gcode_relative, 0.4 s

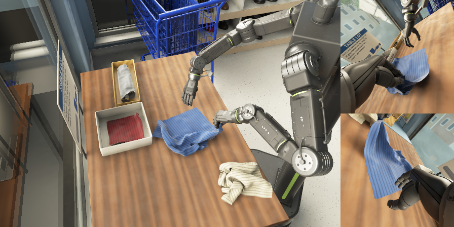R 504 90 862, 0 3 -100, -4 100 3, 42, tips 12 12 104, 17 67 106, 3 67 105, -10 67 102, -23 69 92. L 307 241 932, 21 -2 -98, -97 9 -21, 0, tips 14 -32 106, 19 -43 106, 4 -42 107, -11 -38 102, -24 -40 92. Base. Camera 124 1065 1906, 32 -60 -74, -90 -43 -3

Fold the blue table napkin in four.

T1 G91 G1 X-0.8 Y2.9 Z-4.4 A-0.1 B0.3 C0.1 S42.3
T2 G91 G1 X0.0 Y0.0 Z0.0 A-0.2 B0.0 C0.1 S0.0
